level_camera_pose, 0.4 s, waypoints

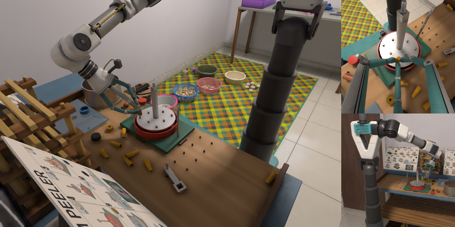R -131 460 631, 60 80 10, -22 28 -94, 9, tips 0 -13 198, 11 6 199, -6 3 198. Base. Camera 567, -1 60 80, 100 2 0
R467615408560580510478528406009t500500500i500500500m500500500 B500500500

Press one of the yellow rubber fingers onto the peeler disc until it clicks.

R467618408557582504478520405000t500507498i493493497m500499500
